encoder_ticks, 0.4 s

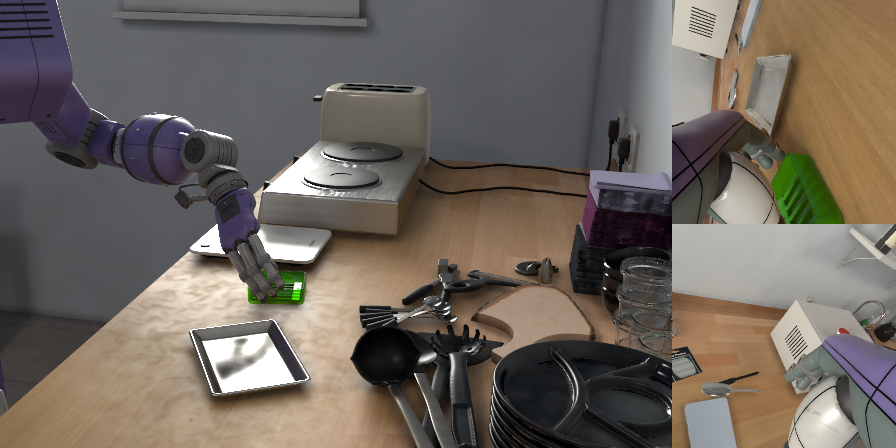R joints 147 4 -76 68 -93 104 -115, 459 72 1415, 0 0 -100, 100 0 0, 96, tips 15 -12 123, 21 106 124, 4 106 125, -13 107 122. L joints -38 21 55 128 71 -49 -75, 215 483 929, 32 48 -82, -83 55 0, 94, tips 15 8 124, 21 -101 125, 4 -102 125, -12 -102 122. Torso joints 493. Camera 1218 -45 1394, -80 52 -32, 54 84 2
3716,2089,1185,2824,986,3231,735,96,15,-12,123,21,106,124,4,106,125,-13,107,122,1618,2283,2675,3507,2859,1488,1198,94,15,8,124,21,-101,125,4,-102,125,-12,-102,122,493

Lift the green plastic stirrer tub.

3716,2088,1185,2824,986,3231,734,96,15,-12,123,21,106,124,4,106,125,-13,107,122,1625,2286,2662,3488,2858,1498,1183,92,15,7,124,21,-101,125,4,-101,125,-12,-101,122,493
